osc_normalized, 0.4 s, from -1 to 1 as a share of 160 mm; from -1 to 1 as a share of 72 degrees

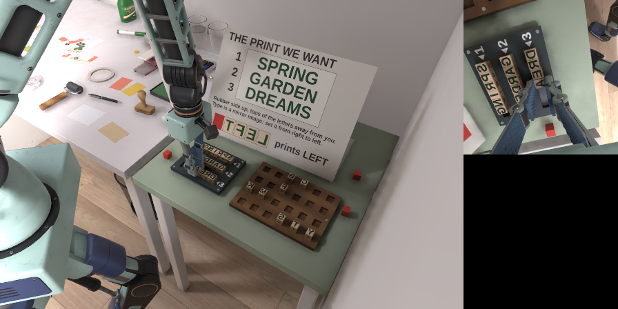R 340 231 41, 0 -1 -100, -71 -70 1, 17. Base. Camera 316 -364 673, 14 69 -71, 98 -21 -1

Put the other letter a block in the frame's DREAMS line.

[0.001, -0.002, -0.001, 0.000, 0.000, 0.000, 0.53, 0.000, 0.000, 0.000]
